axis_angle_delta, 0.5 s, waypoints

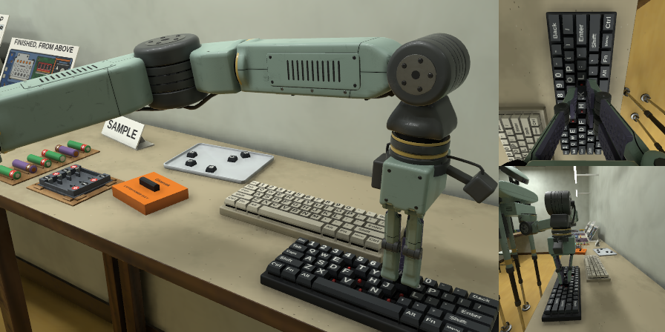R 687 -395 70, 0 0 -100, -97 -26 0, 14. Base. Camera 190 -694 436, 59 71 -39, 77 -64 -1

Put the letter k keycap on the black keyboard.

position: 0.1 -0.1 -1.1; rotation: 0.21 0.06 0.98 0.6; gripper: 0.9
base: 0.0 0.0 0.0
